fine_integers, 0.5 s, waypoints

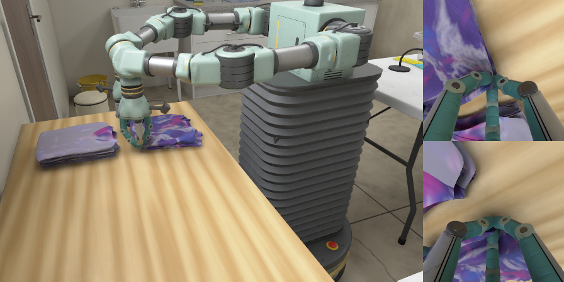R 637 -73 28, 0 0 -100, -87 -50 0, 1, tips 0 -7 146, 4 3 147, -12 5 146. L 638 75 28, 0 1 -100, -1 100 1, 3, tips 0 6 147, 11 -6 147, -8 -7 147. Base. Camera 746 950 509, -31 -82 -49, -93 36 0
63680,-7304,2792,-27187,15714,-13,71,0,-678,14561,376,297,14730,-1244,522,14623,63828,7510,2780,-112,31410,113,304,0,568,14700,1065,-556,14671,-822,-710,14657,0,0,0

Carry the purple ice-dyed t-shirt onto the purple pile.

63685,-7304,2774,-27169,15693,-47,2109,0,1354,13279,-2300,-1373,12315,1370,-777,12759,64591,7791,2770,-11,31436,56,4001,0,2774,14615,2442,-1399,14644,-2363,-1431,14608,3,25,0
